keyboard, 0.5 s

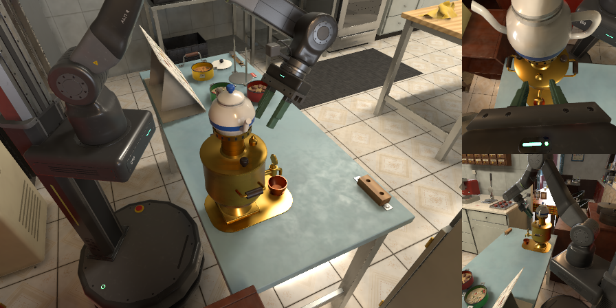R 68 429 592, -50 80 -33, -55 0 84, 42. Camera 722, -3 68 74, 100 4 0

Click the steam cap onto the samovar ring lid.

> d32 r52 w21 z36
